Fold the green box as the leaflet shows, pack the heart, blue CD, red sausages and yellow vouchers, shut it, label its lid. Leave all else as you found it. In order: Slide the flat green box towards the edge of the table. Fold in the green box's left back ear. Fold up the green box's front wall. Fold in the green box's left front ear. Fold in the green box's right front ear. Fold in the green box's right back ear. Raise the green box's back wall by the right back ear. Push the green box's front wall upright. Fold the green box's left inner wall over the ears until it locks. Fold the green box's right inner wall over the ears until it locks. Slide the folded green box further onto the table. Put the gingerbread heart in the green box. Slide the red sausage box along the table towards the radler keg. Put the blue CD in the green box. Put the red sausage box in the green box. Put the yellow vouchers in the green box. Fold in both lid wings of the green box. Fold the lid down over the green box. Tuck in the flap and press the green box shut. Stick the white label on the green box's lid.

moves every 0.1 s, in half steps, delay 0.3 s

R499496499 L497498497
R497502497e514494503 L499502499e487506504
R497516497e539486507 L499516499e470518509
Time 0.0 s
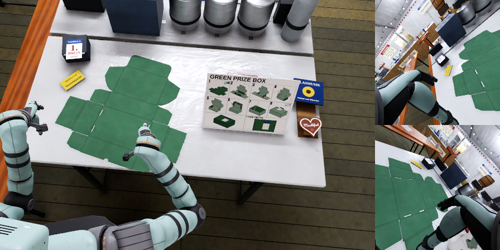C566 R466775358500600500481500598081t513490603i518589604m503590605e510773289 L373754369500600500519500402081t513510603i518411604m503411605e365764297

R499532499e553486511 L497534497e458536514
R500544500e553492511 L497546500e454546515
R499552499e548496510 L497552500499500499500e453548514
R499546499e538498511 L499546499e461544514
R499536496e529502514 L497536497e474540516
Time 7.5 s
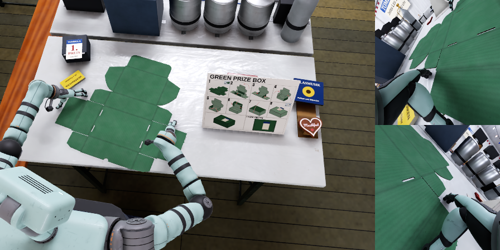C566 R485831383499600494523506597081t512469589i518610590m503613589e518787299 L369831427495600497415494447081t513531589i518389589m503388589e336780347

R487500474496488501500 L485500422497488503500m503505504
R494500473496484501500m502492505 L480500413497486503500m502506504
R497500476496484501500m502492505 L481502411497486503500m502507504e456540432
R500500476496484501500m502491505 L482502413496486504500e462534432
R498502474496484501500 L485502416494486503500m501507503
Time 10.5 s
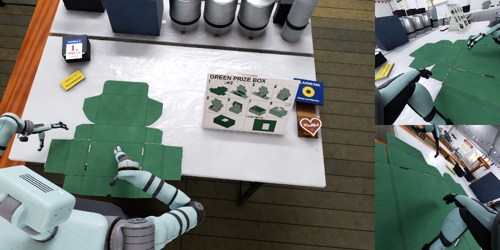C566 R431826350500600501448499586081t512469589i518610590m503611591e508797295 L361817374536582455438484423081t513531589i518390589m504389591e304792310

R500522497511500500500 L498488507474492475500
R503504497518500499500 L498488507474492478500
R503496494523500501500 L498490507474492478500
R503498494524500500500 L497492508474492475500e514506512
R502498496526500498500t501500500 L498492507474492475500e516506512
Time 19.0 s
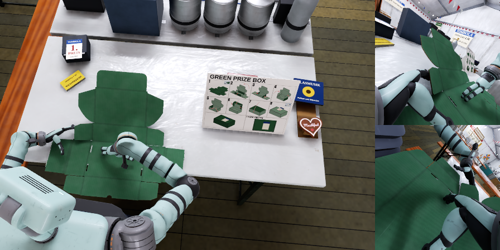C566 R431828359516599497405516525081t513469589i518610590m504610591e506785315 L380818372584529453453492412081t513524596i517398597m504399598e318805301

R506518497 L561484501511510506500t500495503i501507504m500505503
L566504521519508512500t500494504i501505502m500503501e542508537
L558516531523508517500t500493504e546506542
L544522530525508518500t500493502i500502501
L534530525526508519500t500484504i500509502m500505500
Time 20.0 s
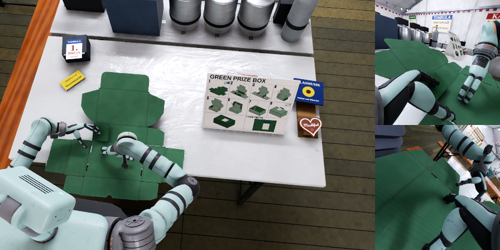C566 R431828359516599497405517525081t513469589i518610590m503611590e506784315 L401822377562560450435503424060t513494607i517423607m504420606e329804316

L465454486473490479500m499496499
L458460478470490476500
L449468477471492478500
Rm500493507 L434476476475492482500m500502500e463498466
L431484482482496487500e466494472
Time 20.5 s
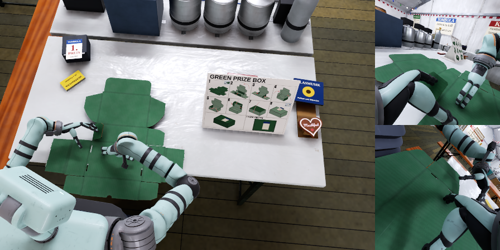C566 R431828359516599497405516525081t513469589i518610590m504611590e506784315 L396814375571544446440498420081t513508604i518412605m503409605e324803313

L441488495492498494500m501503501e469488487
L459492503e479490498
Rm501492506 L483496502
L496498501
hold
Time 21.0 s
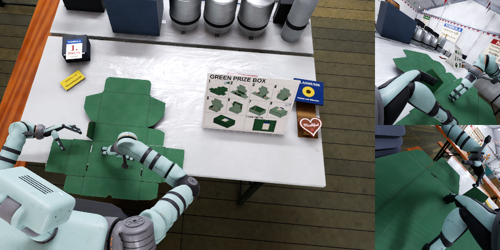C566 R431828359516599497405516525081t513469589i518610590m503611591e506784315 L380810371577530444443493418081t513509604i518412605m503412605e315801307

hold
L497504470514504503500
Rm500492505 L494510440531506507500
L492512429537506507500
L492512429537506507500
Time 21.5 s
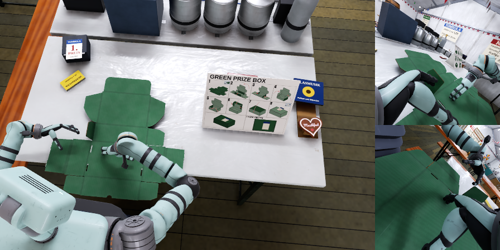C566 R431828359516599497404516525081t513469589i518610590m504611591e506785315 L380810369576533444442496419081t513509604i518412605m504412606e314802304

L493512430535506509500e506512424
L493512430534508507500e512510421
L493514428534508507500
L494514429535508509500
L496516433535508509500
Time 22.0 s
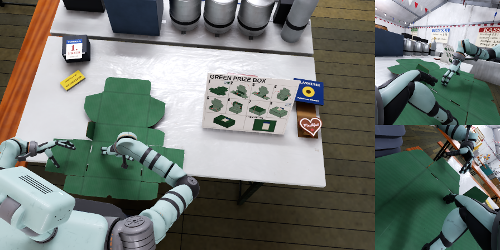C566 R431828359516599497405517525081t513469589i518610590m503611590e506784315 L377815350570556456437519424081t513509604i518412605m504412606e314805282

L496518436537506507500e530498418
L495520439537506507500e539496418
L497522440534508507500e539490421
L498522439534508507500e540484422
Rm501492507 L498522439535508509500
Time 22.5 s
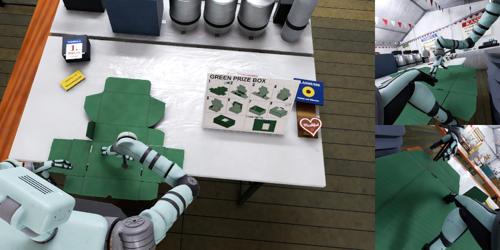C566 R431828359516599497405517525081t513469589i518610590m503611590e506785316 L376821332563574476431538438081t513509604i518412605m504412606e321805259

L497522440535506509500e526468425
L497522440535506509500e510458428
L497524440535508509500e503452432
L497524443537508507500e501450439
L499524457537506507500e496458455
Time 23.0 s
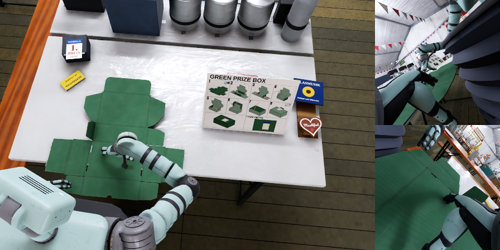C566 R431828359516599497405516525081t513469589i518610590m503611590e506785316 L375827317556583497425549455081t513509604i518412605m504412606e330800241

L501526477535506509500e493472474
L506526503535508509500e494496497
L515530522535506509500e499512514
L534542528528504507500e508524523
Rm501491506 L556548525518504505500e507528529
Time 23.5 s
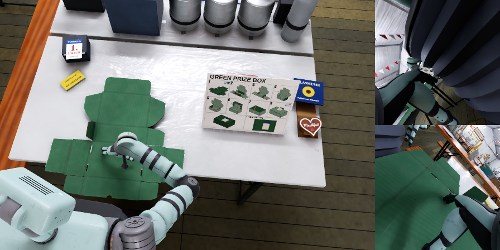C566 R431828358516599497405517525081t513469589i518610590m503611591e506784316 L375835308550583525419555481081t513509604i518412605m504412606e330788227

L569536518e500526530
L572510516e492520527
L552470512497500497500e477508519
L529434508495500494500
L528420512488502492500m499499499
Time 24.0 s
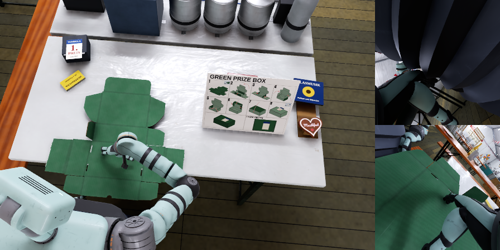C566 R431828359516599497405516525081t513469589i518610590m503611590e506784315 L390845314548580536416554491081t513509604i518412605m504413606e330795235

L533420521479502495500m498498499
R504518499 L534424534473502497500m497496499e493534555
L532430547472502502500m497495499e501546578
Rm502491506 L520442563476502506500m497495499e499550602
L510454575481502512500m497495499e494546620
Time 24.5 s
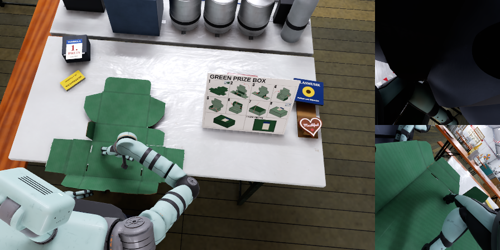C566 R431828358516599497405517525081t513469589i518610590m503611590e506785316 L399826318551583524418555485081t513509604i518412605m505416606e325799242

Rm502491507 L505470574487502518500m497495499e496536626
Rm502491507 L504482570490500525500m498495499e499524623
Rm502491507 L504494564492498532500m498495499e502514618
L501500551492498529500e506506595
L498498510498498504500m497496499e502500511
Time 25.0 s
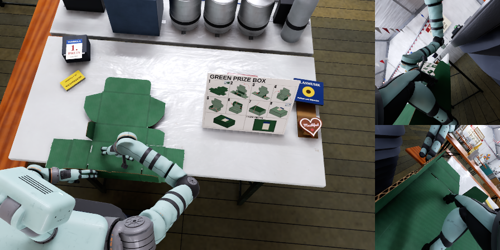C566 R431828359516599497405517525081t513469589i518610590m503611591e506785316 L402817335539592509411540480081t513509604i518412605m504413605e324809274

L494496464505498479500e496496422
L492504432510498469500e497486370
L488516419511496468500m499500500e499470351
L469526425509488478500m500502500e496454351
L446532441505480490500m501503501e491440367
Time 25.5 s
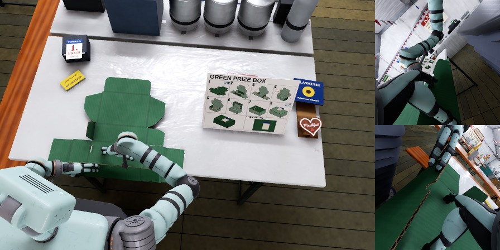C566 R431828359516599497405516525081t513469589i518610590m504611591e506784315 L402817333541591510412542480081t513509604i518412605m502408604e324808269

L421532459500474497500m501503501e486432390
Rm502490507 L403528475497468500500m501502501e485430410
L399526482494466503500e490434425
L406524483496468504500m501501500e498442439
L440514490497480503500e503466465
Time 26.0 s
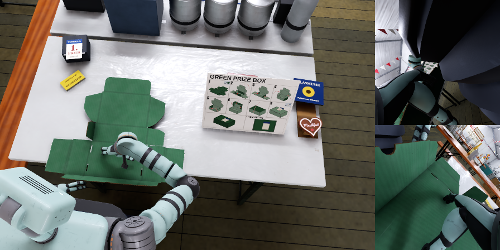C566 R431828359516599497405516525081t513469589i518610590m503611591e506784315 L385825319547585523422552464081t513509604i517412605m502411605e321792236

hold
hold
Rm502490506
hold
hold
